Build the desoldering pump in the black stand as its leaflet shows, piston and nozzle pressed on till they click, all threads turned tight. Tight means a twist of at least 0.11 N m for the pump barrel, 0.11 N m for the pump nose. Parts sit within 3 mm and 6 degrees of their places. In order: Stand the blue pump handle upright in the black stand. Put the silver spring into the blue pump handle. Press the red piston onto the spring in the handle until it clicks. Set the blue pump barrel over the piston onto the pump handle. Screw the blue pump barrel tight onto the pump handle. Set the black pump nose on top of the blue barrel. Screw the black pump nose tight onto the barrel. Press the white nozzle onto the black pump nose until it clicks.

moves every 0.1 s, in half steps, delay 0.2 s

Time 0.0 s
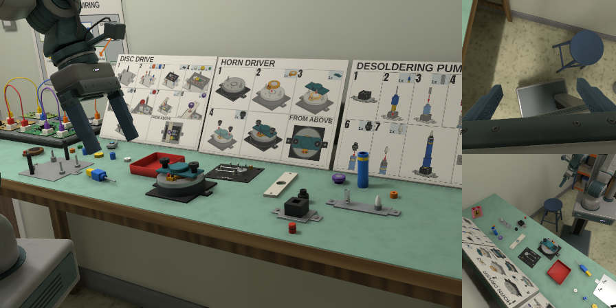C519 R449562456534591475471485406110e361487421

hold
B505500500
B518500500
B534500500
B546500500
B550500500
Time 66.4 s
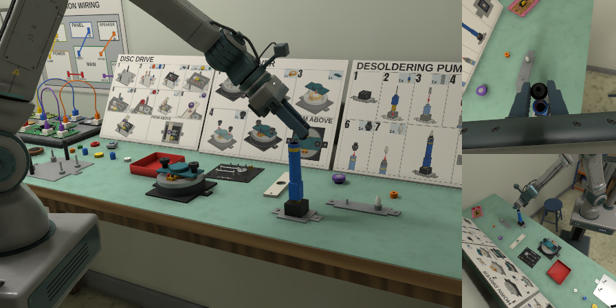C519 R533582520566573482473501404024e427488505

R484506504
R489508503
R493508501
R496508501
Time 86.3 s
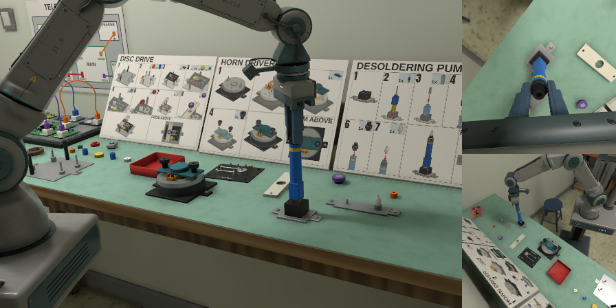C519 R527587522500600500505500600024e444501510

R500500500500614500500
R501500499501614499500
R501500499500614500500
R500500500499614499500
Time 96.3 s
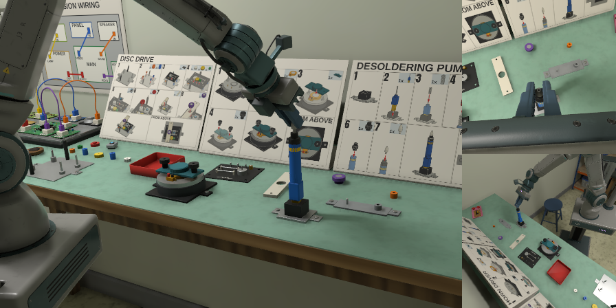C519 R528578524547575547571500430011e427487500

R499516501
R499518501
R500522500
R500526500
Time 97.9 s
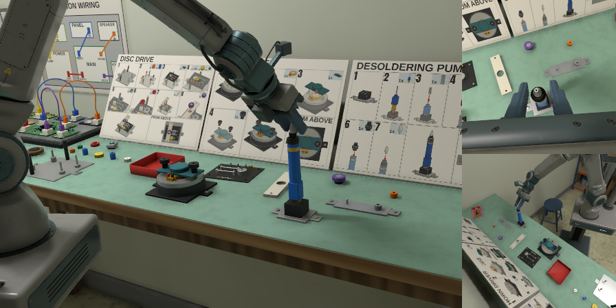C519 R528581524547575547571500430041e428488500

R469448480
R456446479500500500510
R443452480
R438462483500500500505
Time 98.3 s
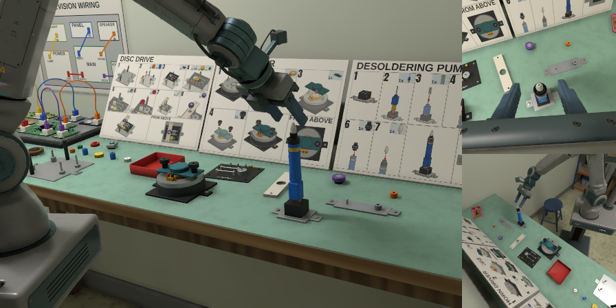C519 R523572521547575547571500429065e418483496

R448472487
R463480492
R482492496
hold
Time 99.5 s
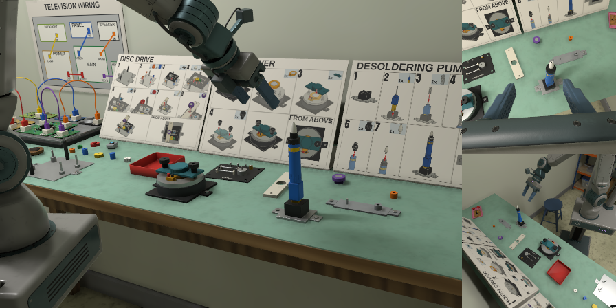C519 R510564517547575546571500429070e405479490

hold
hold
hold
hold
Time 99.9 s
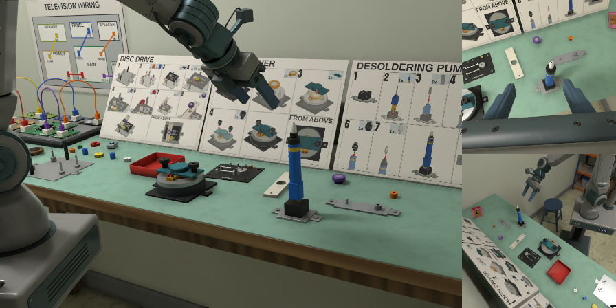C519 R510564517547575546571500429070e405479490

done
